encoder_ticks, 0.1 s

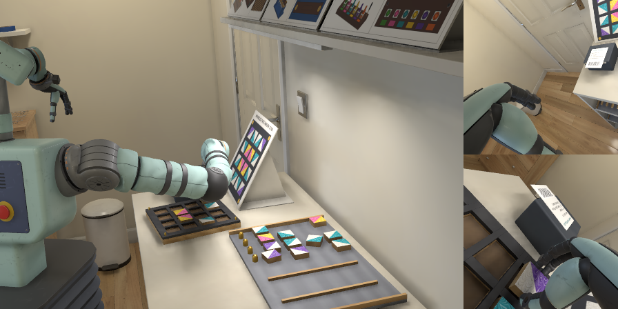R joints 46 55 -32 76 95 -68 0, 596 -319 46, 0 0 -100, 82 57 0, 35, tips 13 15 105, 18 62 106, 3 63 105. L joints 146 59 -97 118 127 -88 113, 402 54 379, -1 0 -100, -100 0 1, 81, tips 13 10 103, 18 -89 104, 3 -90 105. Torso joints 255. Base. Camera -1067 -868 717, 92 25 -29, 24 -97 -8
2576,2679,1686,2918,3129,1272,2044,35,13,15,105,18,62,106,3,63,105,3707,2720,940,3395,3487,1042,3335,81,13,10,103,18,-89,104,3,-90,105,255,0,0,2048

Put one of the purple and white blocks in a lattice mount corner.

2570,2673,1686,2913,3121,1282,2039,20,14,28,102,18,54,104,3,58,104,3707,2720,940,3396,3488,1042,3335,81,13,10,103,18,-89,104,3,-90,105,255,0,0,2048
